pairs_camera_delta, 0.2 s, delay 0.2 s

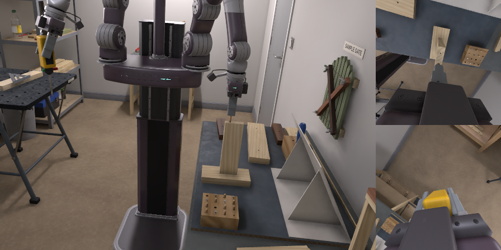R -498 -250 1104, -34 93 14, -66 -34 67, 46. L 161 -48 1185, -6 91 40, -8 40 -91, 0. Base. Camera 1572, 6 -91 -41

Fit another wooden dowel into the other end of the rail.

R: position x=+0 y=-1 z=+1 grip=-10 | L: position x=-1 y=+14 z=+8 | base forward=+0 left=+0 turn_left=+0.0
